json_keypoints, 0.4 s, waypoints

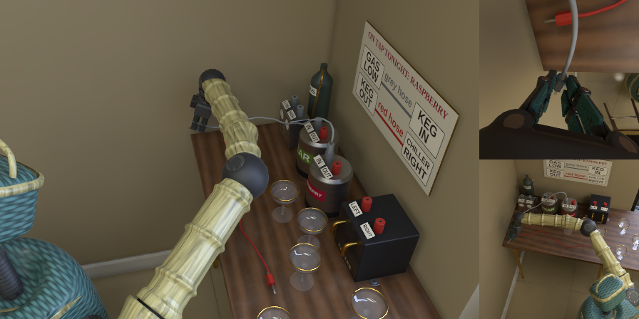R 907 224 112, 7 36 -93, -90 -38 -22, 21. Base. Camera -120 -683 1139, 61 43 -66, 58 -82 0
{"arm": {"points": [898.0, 181.3, 223.7, 924.8, 232.1, 116.5, 888.4, 216.6, 107.7]}, "base": [0.0, 0.0, 0.000]}

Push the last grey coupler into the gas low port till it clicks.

{"arm": {"points": [912.3, 195.5, 293.3, 953.5, 223.9, 183.8, 938.3, 212.3, 176.9]}}
